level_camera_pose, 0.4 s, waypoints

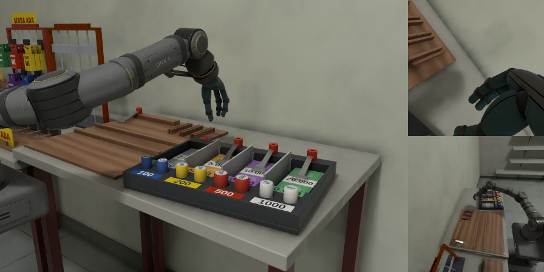R 28 225 937, 7 100 1, 53 -4 85, 34, tips 13 16 105, 18 63 105, 3 63 105. Base. Camera 324, 0 29 96, 100 1 0
R507556484507600501553496585034t500500500i500500500m500500500 B500500500

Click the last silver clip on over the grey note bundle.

R484558517505600501556496583034
